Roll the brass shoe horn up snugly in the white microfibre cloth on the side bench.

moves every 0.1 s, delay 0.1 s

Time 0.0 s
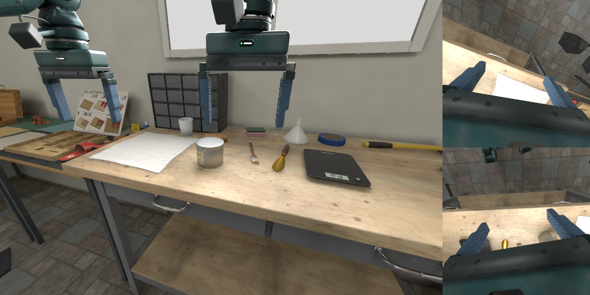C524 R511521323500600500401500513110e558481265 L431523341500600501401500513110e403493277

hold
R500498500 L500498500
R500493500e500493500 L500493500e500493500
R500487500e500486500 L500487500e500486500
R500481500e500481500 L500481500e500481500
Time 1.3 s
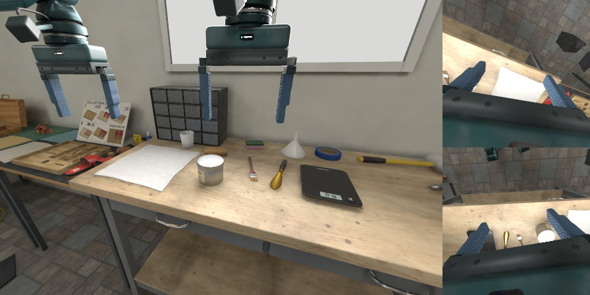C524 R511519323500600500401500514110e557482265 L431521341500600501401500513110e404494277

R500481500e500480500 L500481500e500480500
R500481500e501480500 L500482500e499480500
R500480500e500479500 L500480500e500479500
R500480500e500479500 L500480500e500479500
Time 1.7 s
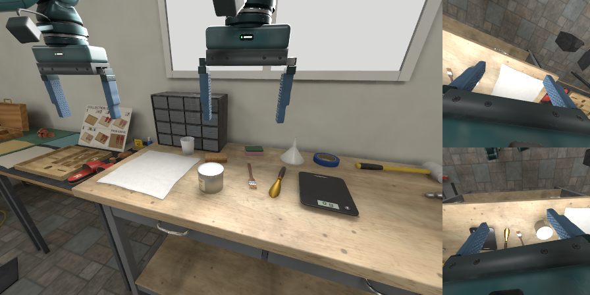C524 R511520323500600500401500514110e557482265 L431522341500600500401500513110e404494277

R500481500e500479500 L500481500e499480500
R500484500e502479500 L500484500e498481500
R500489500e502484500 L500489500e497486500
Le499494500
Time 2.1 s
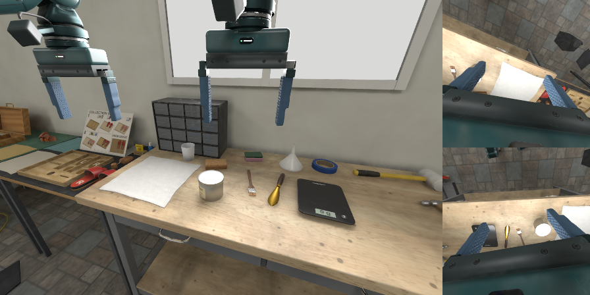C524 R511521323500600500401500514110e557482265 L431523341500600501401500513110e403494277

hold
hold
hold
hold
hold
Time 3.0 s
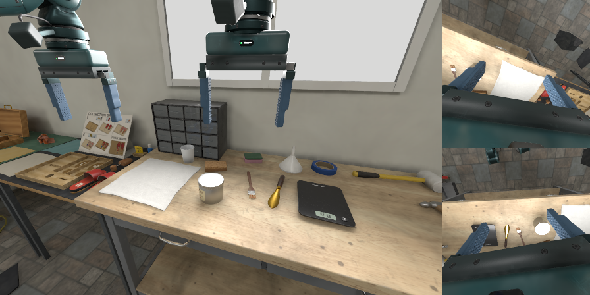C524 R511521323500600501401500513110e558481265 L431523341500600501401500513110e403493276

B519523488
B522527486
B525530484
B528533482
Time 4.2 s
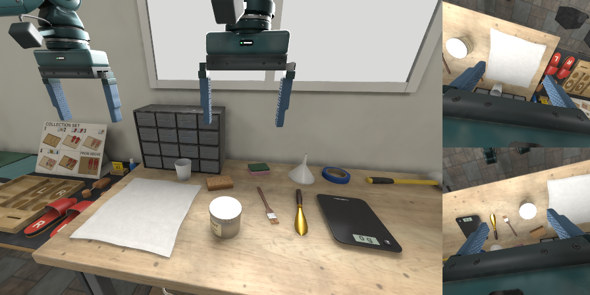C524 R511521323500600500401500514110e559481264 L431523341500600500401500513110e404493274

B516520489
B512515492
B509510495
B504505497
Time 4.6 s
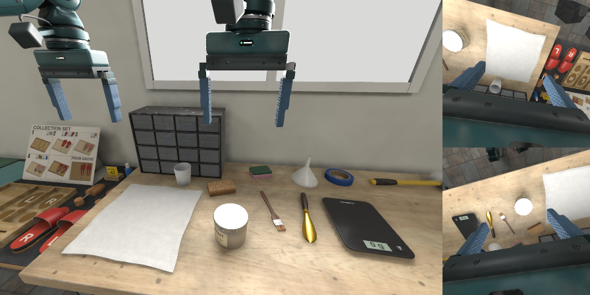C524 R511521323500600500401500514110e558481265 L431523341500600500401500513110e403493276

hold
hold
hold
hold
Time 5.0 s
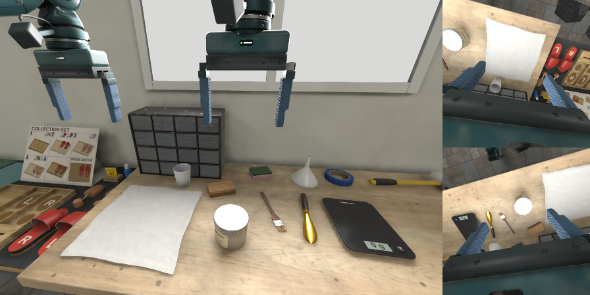C524 R511521323500600500401500513110e558481265 L431523341500600501401500513110e403493277

R485503506500506510500 L481499497501497499500
R469504511499513521494 L461497492503495498493
R455501515497521530500 L441500486505493497500
R448494519494526536494e512509512 L429506481505491495488e461522465
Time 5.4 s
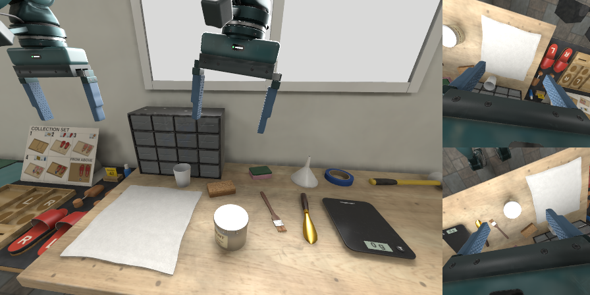C524 R499522327473596501409474531104e561483269 L416523338503600505400503506103e394498270

R451486522489529538500e513510512 L427516476504492492500e461526460
R457479523485530538497 L432527474503494491494e463534462
R466472525482530537500 L441543475502497489500e464547466
R474470527480528535496 L454554479502500487493e467561475
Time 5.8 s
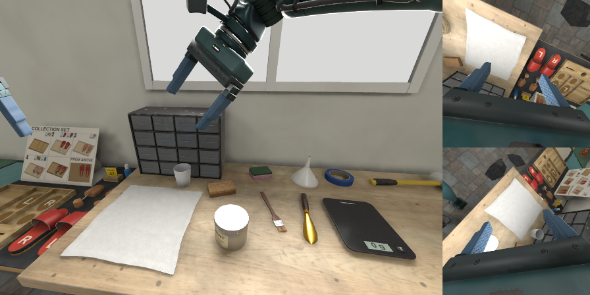C524 R480514337428569506455447572097e566488274 L387535327517598511402517498092e377513254

R484472526481524530500 L475556488501504487500e476562489
R492477523483519525500 L494551496500507489500e486560501
R497479522484517522497 L504548500500509490493e493568512
R501477527481518525500 L518551507501514490500e499558515
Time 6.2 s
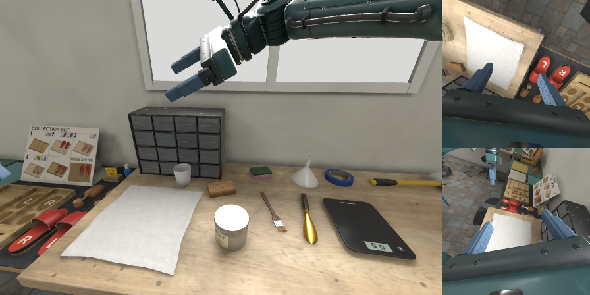C524 R476505346411542516496458591090e570491277 L382555324533594511406533506080e370534251

R505474534476521529497 L535558514502519489494e501523505
R511477534476520528500e506508504 L544547517503520491500e500474498
R515483528480516523500e512509506 L543531514503518494500e503448504
R515487524482513520500 L543522515504517495500
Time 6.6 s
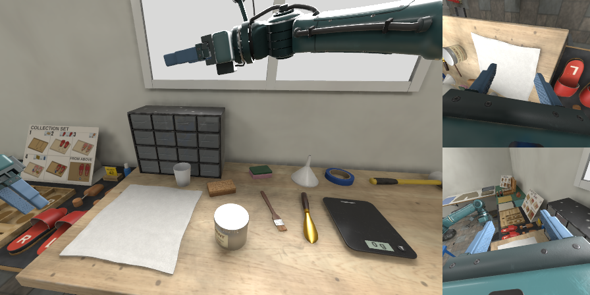C524 R479493361407512535535501594087e575495281 L398577330549587502418546534072e371538255

R518490528481514521497 L547520517504517496495
R524491535476517526500 L559517519506523497500
R533493540472519531497 L573513519508529499494
R542500543470519533500 L581507517510532501500
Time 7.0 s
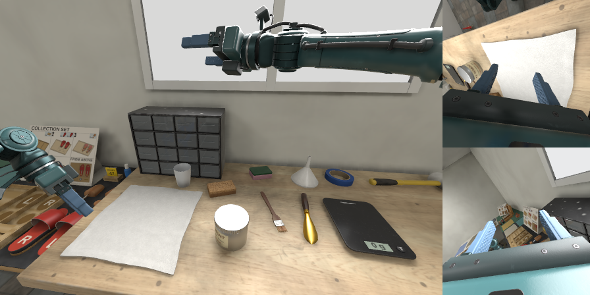C524 R488490373415496553547541578082e579500283 L419584337552585493433546558062e376525266

R546507542469519534497 L582501512511534504494
R548513539470519534500 L580496507513536509500
R549521536470519534497 L576492502515538514493e550474537
R553529533470520534500 L566489499517539518500e548480530
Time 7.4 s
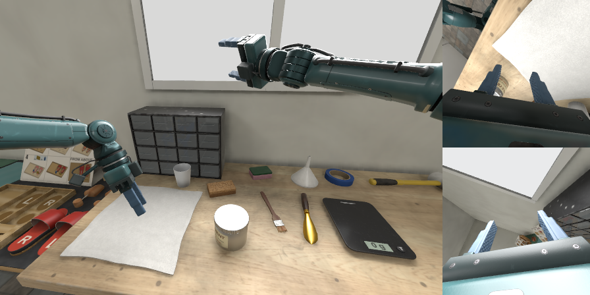C524 R508494391439489579529589535076e586510287 L452584341536592485468527591050e394514286

R554536528470520534497e513543511 L551488498517536520497e544485523
R553542523471521534500e511539508 L532489499514526518500e532491515
R552548518471522533497e508530505 L516492500510516513500e520493508
R551554511472523533500e508524502 L506496500505508506500e510496503
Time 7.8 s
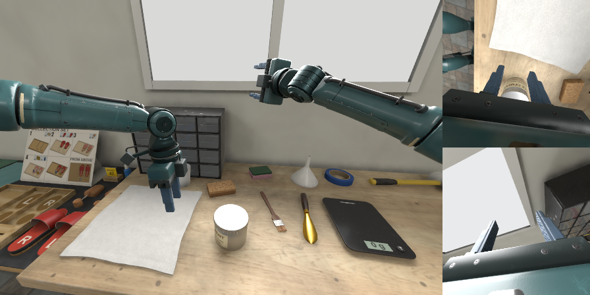C524 R532511402469505595481598489070e591527292 L471579341503600497509502600045e412507297

R550560505472524533497e508521501
R547564497472526532500e508518499
R544566489471527531497
R540567480471528529500
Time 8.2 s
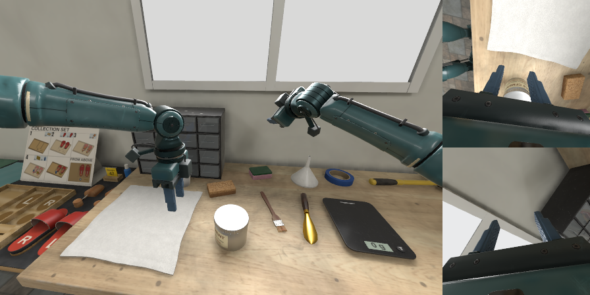C524 R555541402498542591425560470063e596538291 L472578341500600500513500599045e414506297

R537567472471529528497
R533567464471531526500
R529565457469532524496e510513495
R524560449468533521500
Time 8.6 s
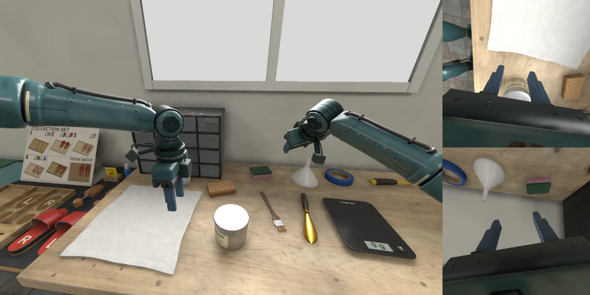C524 R570570387509578562401515495056e601546289 L472578341500600500513500599045e414506297

R520552446470531517500
R513538455476524512500
R508523468483516507500
R503510484491508503500
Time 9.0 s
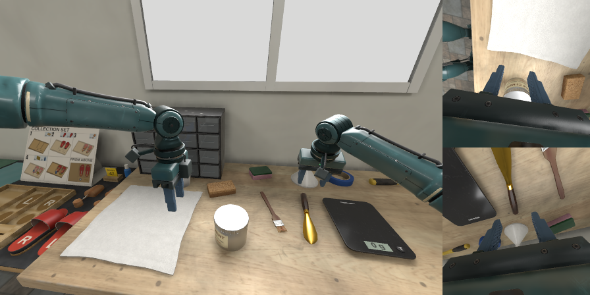C524 R577587367509596527405500530056e604551287 L472578341500600500513500599045e414506297

hold
hold
hold
hold
L498500501
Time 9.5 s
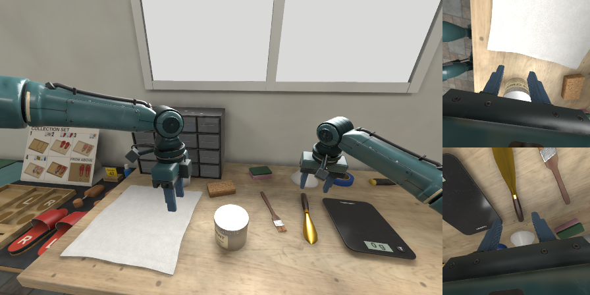C524 R577588366509597524405500532056e604551287 L472578341500600500513500599045e414506297

L496499501501501500500
L493498501501503501500
L489498501502505501500e495495493
L486497502502506500500e492493490
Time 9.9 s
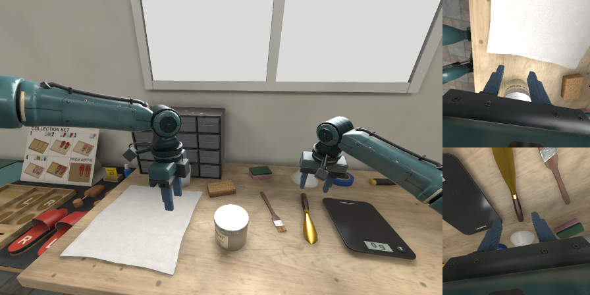C524 R577588366509597524405500532056e604551287 L469578342499600502518499598045e413505296

R500500500 L483496501503507500500e490493489
L479496501503509501500e488493487
L477496501503510500500e486494485
L475496500503511500500e485494483
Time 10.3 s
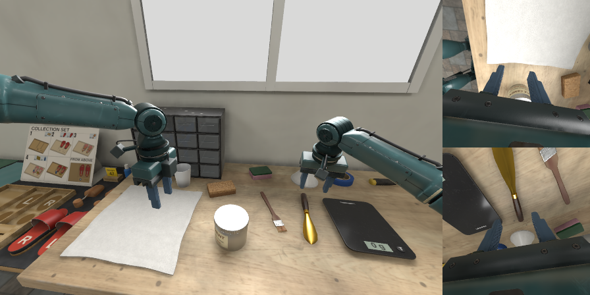C524 R577588366508597524405500532056e604551287 L461576342500600506528495596045e409503292

L473496498504513500500e483494480
L472496496504515500500e482495478
L471497494504516500500e481496476
L471499493504517500500e479498474
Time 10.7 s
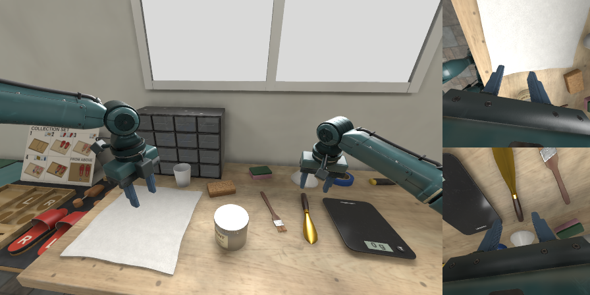C524 R577588366508597524405500532056e604551287 L450575341502599511547490587045e401500283

L472500491505518499500e478500472
L473501488505518498500e477503470
L476502486505517497500e476507470
L479504485505515496500e476512470
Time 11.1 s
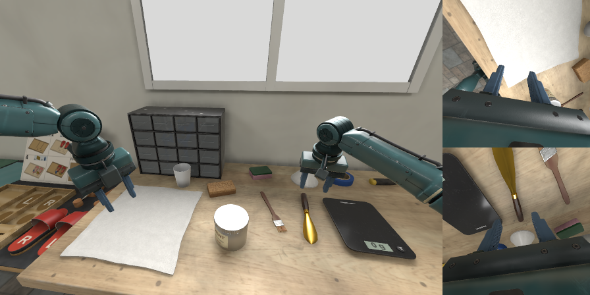C524 R577588366508597524405500532056e604551287 L437575335509598518570481568045e389502268

L482504485504510494500e477516470
L486504485503504493500e477521472
L490504486501498491500e478525475
L493504488499491488500e480529478
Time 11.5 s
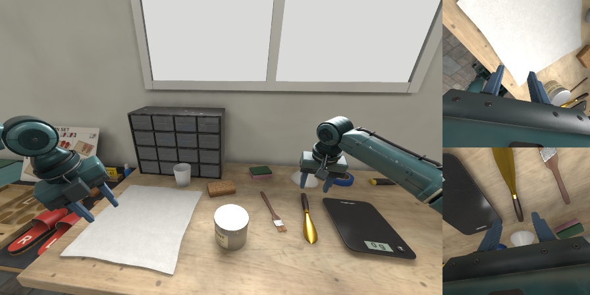C524 R577588366508597524405500532056e604551287 L431577329522595522573469561045e379511255

L496504489496485486500e481534481
L501504491493481486500e484537489
L506504492491479485500e487539493
L511504493489479484500e490542498
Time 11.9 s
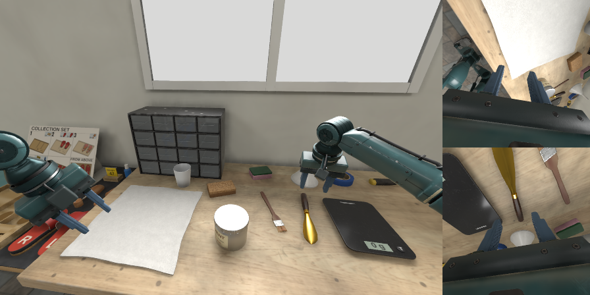C524 R577588366508597524405500532056e604551287 L431579325535591522551462577045e373523250

L517503494487482485500e493543506
L523503496486484486500e496540513
L526503497486487488500
Re501500500 L528502499486490490500e504534523
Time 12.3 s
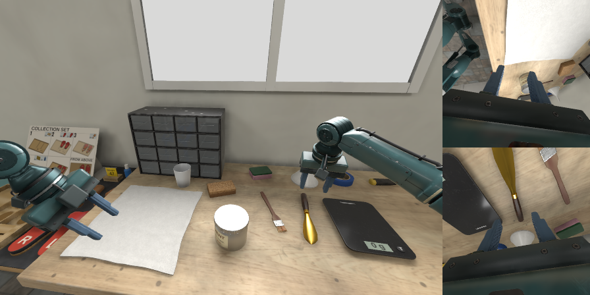C524 R577588366509597524405500532056e604551287 L441580323551585515518473595045e370544254

L529501501487493492500e506530526
L529501503489496495500e510524530
L528503505490499497500e513517533
L527503507492501499500e515511534
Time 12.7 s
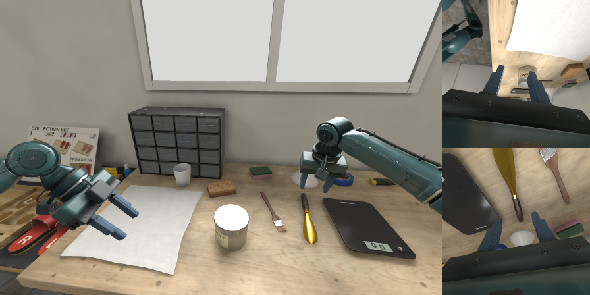C524 R577588366509597524405500532056e604551287 L453581324557582503510489599045e374555266

L525503508493502502500e516508533
L524504508494502504500e518503533
L523504509496503506500e518494532
L520504509497504507500e518491530
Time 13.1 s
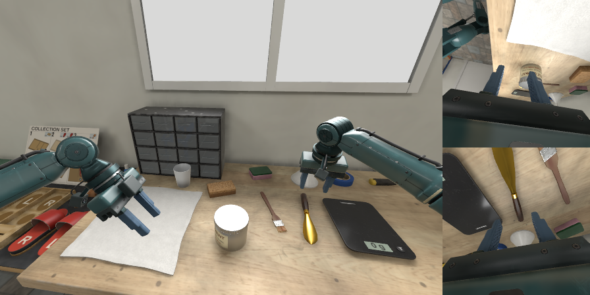C524 R577588366509597524405501532056e604551287 L464583328552585494514499599045e382556281

L518502509498503509500e519488528
L516501508499502510500e521485527
L513501508499502511500e520482524
L510500509500502511500e519481521
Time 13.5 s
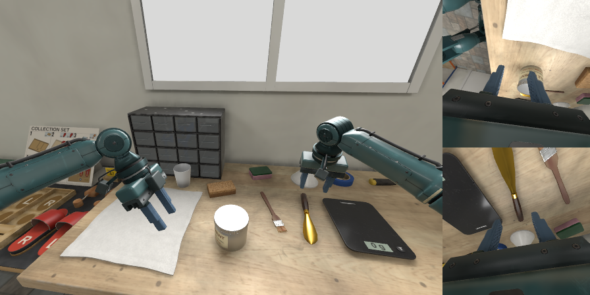C524 R577588366509597524405501532056e604551287 L471583331539592490517504598045e390550293

Re500500500 L507498510501501511500e518479517
L505498509502500511500e516479514
L503497509503500512500e516478512
L501496509503500511500e515479510
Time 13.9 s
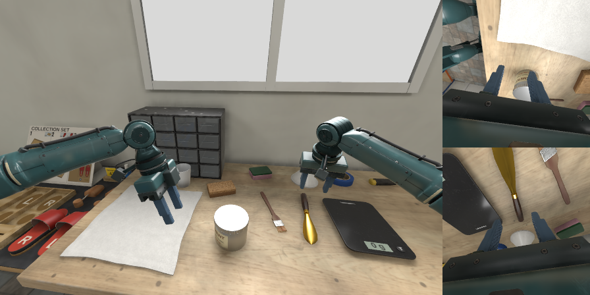C524 R577588366509597524405501532056e604552287 L473583335525597491518504598045e396543298

L499496508503499510500e514482508
L498495508503499509500e512483506
L498495508503498508500e510484504
L498495507503498507500e510483503
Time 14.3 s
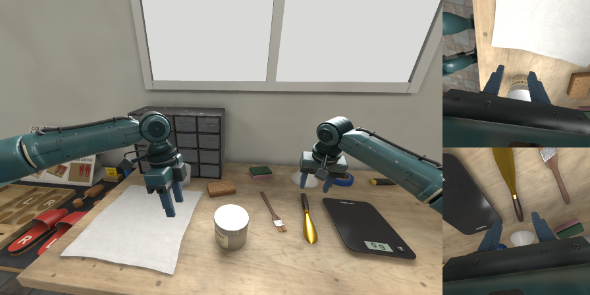C524 R577588366509597524405501532056e604551287 L473580339510599496516502599045e402535302

L498496505502499506500e508487502
L498496504502499505500e505491501
L498497503502499504500e505495502
L499498502
